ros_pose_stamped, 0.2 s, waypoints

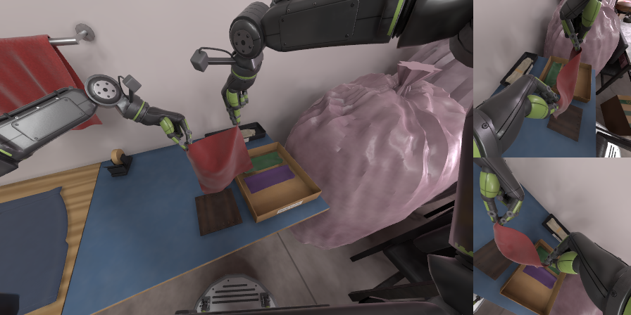R 507 -22 1162, -18 -15 -97, 89 39 -23, 0, tips 11 49 123, 22 44 124, 6 45 62, -10 43 56, -22 42 51. L 472 133 1101, -43 -40 -81, -80 59 14, 0, tips 15 -43 124, 23 -52 126, 6 -51 125, -10 -43 56, -22 -42 51. Base. Head -3 46. Camera 104 -2 1424, 69 -4 -72, -5 -100 0
right_pose: {position: {x: 0.5068, y: -0.0221, z: 1.1617}, orientation: {x: -0.540, y: -0.833, z: 0.112, w: 0.037}}
right_gripper: {position: 0.0000}
right_thumb: {thumb_x: 0.0107, thumb_y: 0.0489, thumb_z: 0.1233}
right_index: {index_x: 0.0220, index_y: 0.0442, index_z: 0.1236}
right_middle: {middle_x: 0.0064, middle_y: 0.0453, middle_z: 0.0622}
right_ring: {ring_x: -0.0103, ring_y: 0.0432, ring_z: 0.0558}
right_little: {little_x: -0.0220, little_y: 0.0420, little_z: 0.0506}
left_pose: {position: {x: 0.4720, y: 0.1332, z: 1.1008}, orientation: {x: 0.446, y: -0.840, z: 0.078, w: 0.300}}
left_gripper: {position: 0.0000}
left_thumb: {thumb_x: 0.0154, thumb_y: -0.0427, thumb_z: 0.1241}
left_index: {index_x: 0.0235, index_y: -0.0525, index_z: 0.1258}
left_middle: {middle_x: 0.0061, middle_y: -0.0512, middle_z: 0.1251}
left_ring: {ring_x: -0.0101, ring_y: -0.0431, ring_z: 0.0558}
left_little: {little_x: -0.0218, little_y: -0.0419, little_z: 0.0508}
base: {forward: 0.0000, left: 0.0000, turn_left: 0.000}
head: {pan: -0.050, tilt: 0.804}

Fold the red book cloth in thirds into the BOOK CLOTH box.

right_pose: {position: {x: 0.5068, y: -0.0211, z: 1.1539}, orientation: {x: -0.593, y: -0.793, z: 0.121, w: 0.073}}
right_thumb: {thumb_x: 0.0158, thumb_y: 0.0597, thumb_z: 0.1204}
right_index: {index_x: 0.0195, index_y: 0.0348, index_z: 0.1197}
right_middle: {middle_x: 0.0065, middle_y: 0.0448, middle_z: 0.0626}
right_ring: {ring_x: -0.0107, ring_y: 0.0436, ring_z: 0.0553}
right_little: {little_x: -0.0213, little_y: 0.0411, little_z: 0.0512}
left_pose: {position: {x: 0.4722, y: 0.1405, z: 1.1174}, orientation: {x: 0.423, y: -0.872, z: 0.044, w: 0.242}}
left_thumb: {thumb_x: 0.0170, thumb_y: -0.0575, thumb_z: 0.1183}
left_index: {index_x: 0.0213, index_y: -0.0435, index_z: 0.1222}
left_middle: {middle_x: 0.0055, middle_y: -0.0439, middle_z: 0.1214}
left_ring: {ring_x: -0.0102, ring_y: -0.0434, ring_z: 0.0556}
left_little: {little_x: -0.0212, little_y: -0.0410, little_z: 0.0515}
base: {forward: -0.0001, left: 0.0002, turn_left: 0.000}
head: {pan: -0.063, tilt: 0.803}
